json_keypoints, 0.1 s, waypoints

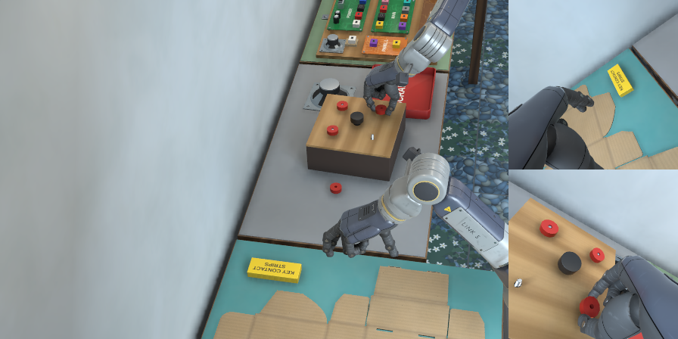R 491 -155 97, -1 0 -100, 94 -34 -1, 11, tips 16 28 124, 15 65 125, 7 43 71, -10 40 63, -21 39 57. L 501 358 163, 0 0 -100, -100 0 0, 96, tips 15 12 123, 23 -106 124, 6 -106 125, -10 -40 66, -21 -39 60. Base. Camera 424 1342 1288, 19 -71 -67, -98 -17 -10
{"right": {"points": [492.1, -154.3, 217.4, 476.2, -149.4, 97.6, 505.4, -160.1, 97.3], "thumb": [16.1, 28.1, 124.0], "index": [15.1, 65.1, 125.4], "middle": [6.7, 43.5, 71.3], "ring": [-9.8, 39.9, 63.3], "little": [-21.2, 39.3, 56.9]}, "left": {"points": [500.6, 358.0, 283.4, 442.5, 357.7, 163.5, 558.5, 357.7, 163.4], "thumb": [15.1, 12.3, 123.0], "index": [23.2, -105.5, 124.3], "middle": [5.9, -106.2, 125.3], "ring": [-10.3, -39.9, 66.3], "little": [-21.3, -38.9, 60.0]}, "base": [0.0, 0.0, 0.000]}

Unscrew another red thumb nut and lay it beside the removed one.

{"right": {"points": [492.1, -154.4, 218.3, 481.5, -153.3, 98.4, 501.4, -155.4, 98.3], "thumb": [15.6, 33.1, 122.6], "index": [16.0, 59.3, 124.1], "middle": [6.6, 43.4, 69.4], "ring": [-9.8, 40.0, 61.5], "little": [-20.1, 39.2, 55.0]}, "left": {"points": [500.7, 357.6, 283.3, 442.7, 357.5, 163.3, 558.7, 357.5, 163.3], "thumb": [15.1, 12.0, 123.1], "index": [23.3, -105.6, 124.3], "middle": [6.0, -106.2, 125.3], "ring": [-10.4, -39.9, 66.7], "little": [-21.7, -38.7, 60.2]}, "base": [-0.4, -0.1, 0.000]}
